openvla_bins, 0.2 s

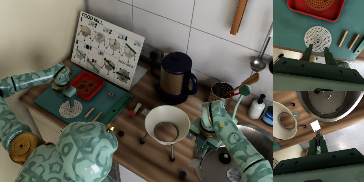R 237 205 1049, -1 65 76, 74 51 -43, 11. L -334 56 1419, 0 66 75, 83 42 -36, 39. Base. Camera 1186, -1 -65 -76

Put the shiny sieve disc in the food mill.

128 128 128 128 128 128 0 128 133 138 128 128 128 91 128 128 128
